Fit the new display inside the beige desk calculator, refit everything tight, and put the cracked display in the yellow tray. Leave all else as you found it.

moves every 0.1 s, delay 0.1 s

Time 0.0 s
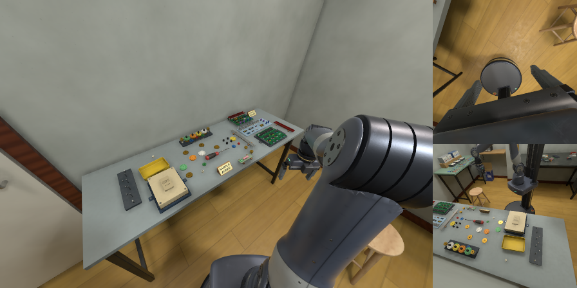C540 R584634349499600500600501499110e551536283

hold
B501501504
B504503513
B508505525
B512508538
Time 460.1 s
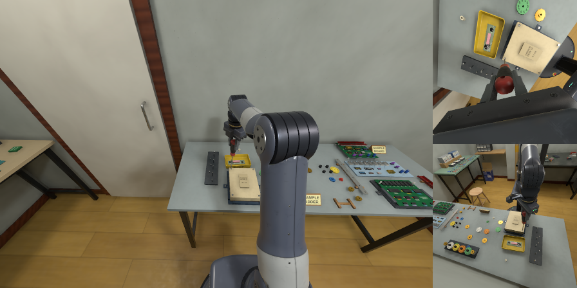C540 R519620387500600501569500427032e529543305

R500499499500442500500
R500499499500443499500
R500499499500443499500
R501499499500443499500
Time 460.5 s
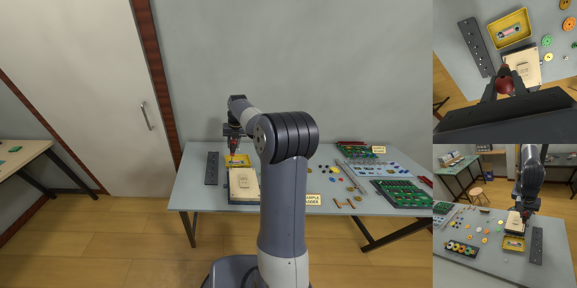C540 R519620387500600501600500507032e529543305

R501499499500443500500
R500499499500443500500
R500499499500443499500
R500499498500442499500
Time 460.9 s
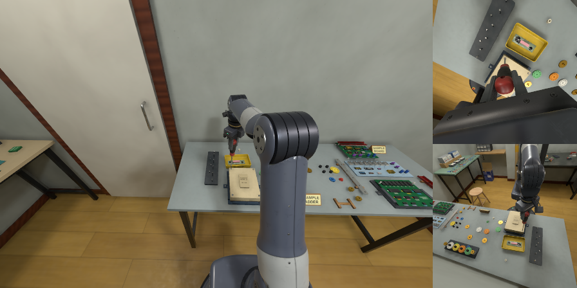C540 R519620387499600500560500580032e529543305

R501499498500443500500
R501499499500445500500
R501501499500458499500
R501503499500474499500
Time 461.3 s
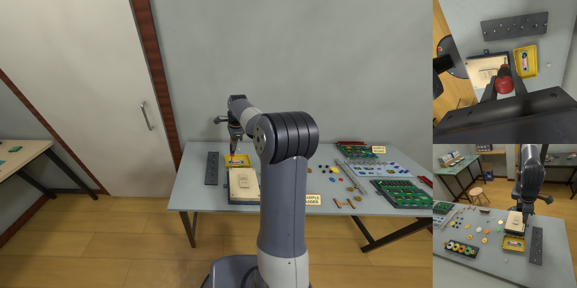C540 R519620387499600500478500598032e529543305

R500506499500491500500
R500507499500505501500
R501505499500527500500
R501504499500547500500
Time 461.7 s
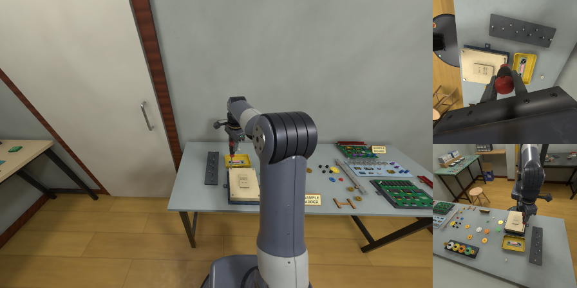C540 R519622387500600500460500592032e529543306

R501504499500555500500
R501504499500558500500
R501504500500558501500
R501504500500558501500
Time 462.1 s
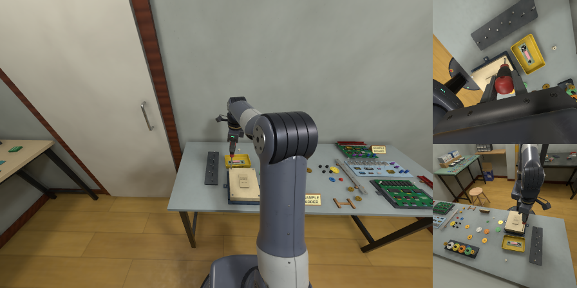C540 R519622387500600501535499594032e529543306

R501504500500558501500
R501504500500558500500
R501504500500558501500
R501504499500558501500
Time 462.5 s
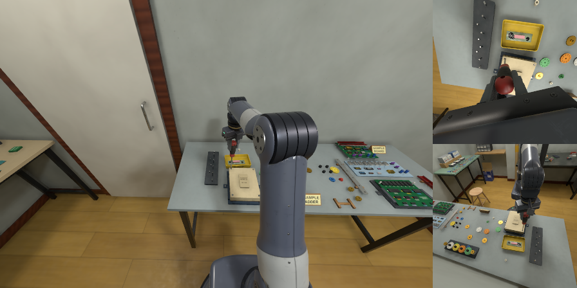C540 R519622387500600501594500534032e529543306

R501504499500558501500
R501504499500558501500
R501504499500558501500
R501504499500558501500
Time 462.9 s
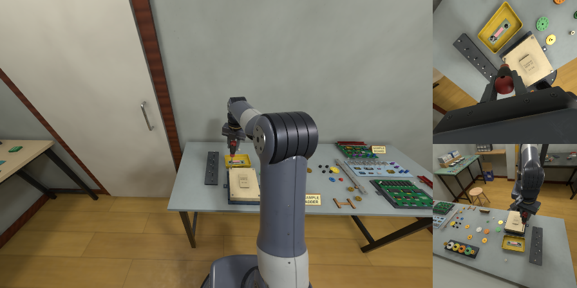C540 R519622387500600501587501450032e529543306

R501504499500558501500
R501504499500558501500
R501503499500558501500
R501503499500558501500
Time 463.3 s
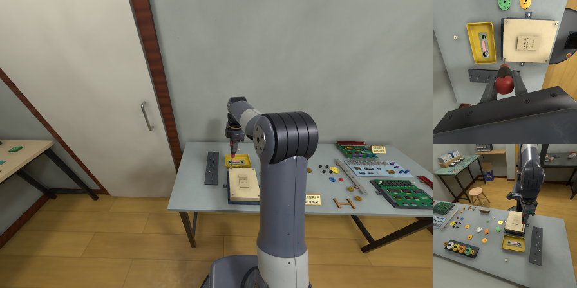C540 R519622387500600501518501402032e529543306

R500503499500558501500
R500503499500557500500
R500503499500558500500
R501503499500554501500
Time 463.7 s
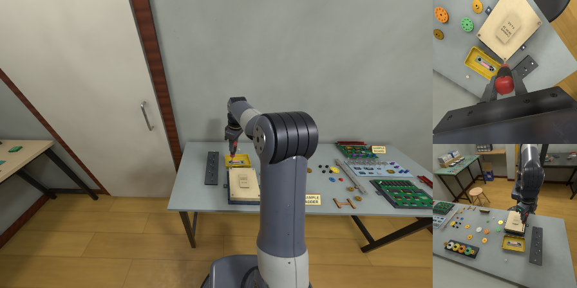C540 R519622387500600500437500422032e529543306

R501503499500534501500
R501503500500513500500
hold
hold
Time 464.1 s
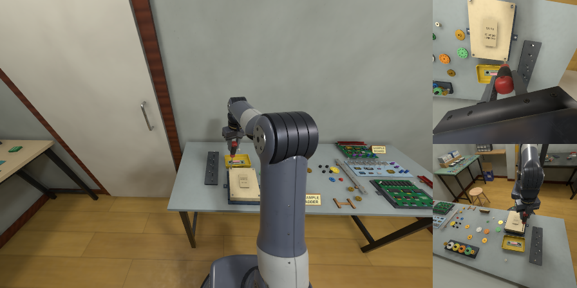C540 R519622387500600500407500463032e529543306

R501498499500496500500
R501494499500490500500
R501493499500482500500
R501495499500474500500
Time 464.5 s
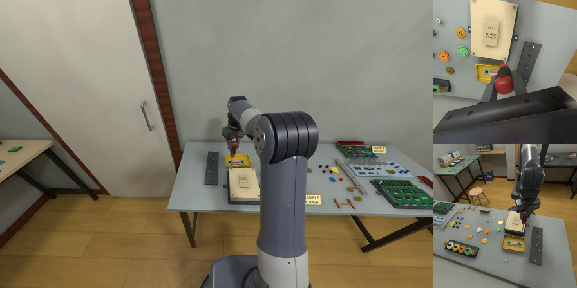C540 R519621387500600500410500456032e530543305

R500498500500461500500
R500499500500449500500
R501499499500444499500
R501499499501443499500
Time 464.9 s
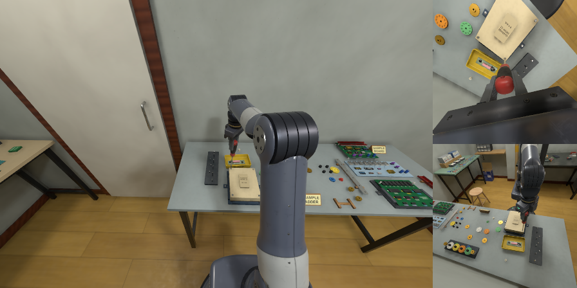C540 R519620387500600500448500414032e530543306

R500499500500443500500
R500499500499443500500
R501499499500443500500
R501499499500443500500
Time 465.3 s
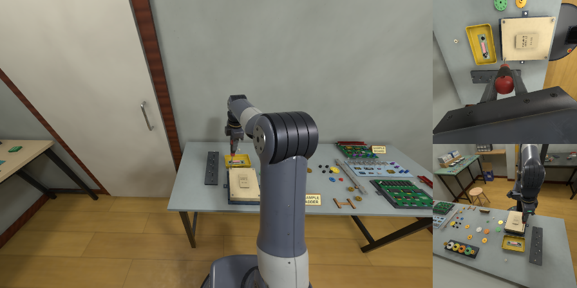C540 R519620387500600500532500405032e529543306

R500499499500443499500
R500500499500443499500
R500499499500443500500
R500499499500443500500
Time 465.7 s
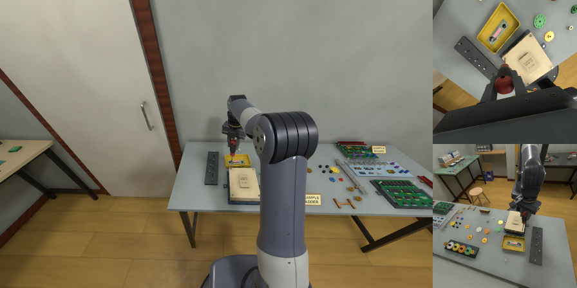C540 R519620387500600500593500464032e529543305

R500499499500443499500
R500499499500442499500
R500499499500442500500
R501499499500443500500
